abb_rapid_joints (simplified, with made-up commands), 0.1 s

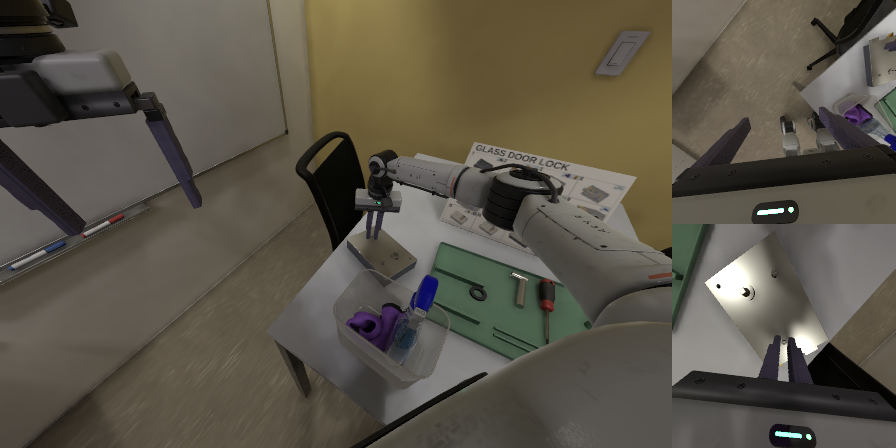R joints 74 38 -86 54 -97 78 -135, 585 -349 57, 0 1 -100, 48 88 1, 13. L joints 128 25 -105 83 -57 97 -125, 465 121 407, 0 0 -100, 0 -100 0, 128. Torso joints 373. Base. Head -23 43. Camera 146 -32 597, 67 -29 -68, -39 -92 0
T_ROB_R: MoveAbsJ [74.2,37.7,-85.6,53.8,-96.6,78.5,-135.3], v10, fine, tool0;
T_ROB_R: g_MoveTo 13.4;
T_ROB_L: MoveAbsJ [127.7,25.1,-104.8,82.9,-56.9,96.7,-124.7], v10, fine, tool0;
T_ROB_L: g_MoveTo 128.0;
Set_torso [372.5];
Set_base [0.0,0.0,0.0];
Set_head [-23.0,43.0];

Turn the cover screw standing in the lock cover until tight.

T_ROB_R: MoveAbsJ [74.4,38.1,-86.0,54.7,-96.7,78.0,-150.8], v40, fine, tool0;
T_ROB_R: g_MoveTo 0.4;
